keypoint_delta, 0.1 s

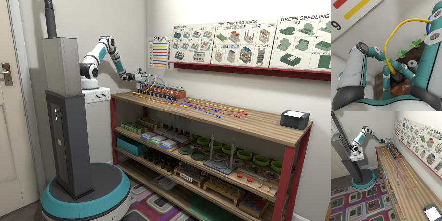R -175 264 2105, 83 14 53, -7 99 -15, 22, tips 0 -19 133, 113 -36 129, 11 15 133, -12 15 133, -113 -37 129. Base. Camera 1173, 1 27 96, 100 -2 0

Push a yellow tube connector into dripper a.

R496500498499522498500492501t500500500i501500500m480497490r518498491l500500500 B500500500
